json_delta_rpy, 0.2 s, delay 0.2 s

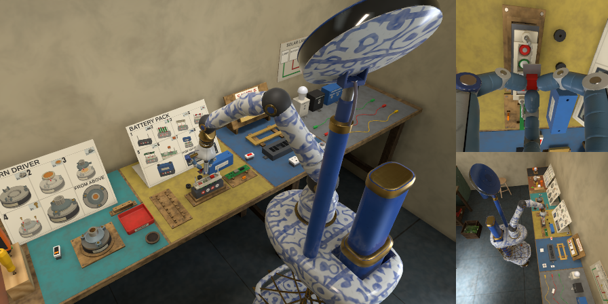R 500 238 140, 11 8 -99, 91 -41 7, 12, tips 0 -15 132, 13 8 132, -10 6 131. Base. Camera -491 800 1138, 64 -45 -62, -57 -82 0

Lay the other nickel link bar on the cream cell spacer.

{"arm": {"position": {"x": -0.9, "y": 0.1, "z": -5.8}, "rotation": {"roll": 0.1, "pitch": 0.1, "yaw": -0.2}, "grip": 0.00, "middle": {"middle_x": -1.0, "middle_y": 0.8, "middle_z": 1.6}}}
